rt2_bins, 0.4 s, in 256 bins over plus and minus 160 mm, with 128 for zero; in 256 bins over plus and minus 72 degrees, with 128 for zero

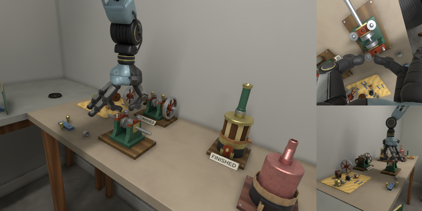R 604 -117 979, 0 -1 -100, -72 70 0, 22, tips 0 -24 158, 30 122 159, 0 22 160, -30 124 157. Base. Camera 68 -464 1253, 87 35 -36, 40 -91 9

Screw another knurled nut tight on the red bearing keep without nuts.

0 128 127 127 128 128 187 237 128 133 128 128 128 128 128 123 128 128 128 128 128 128 128
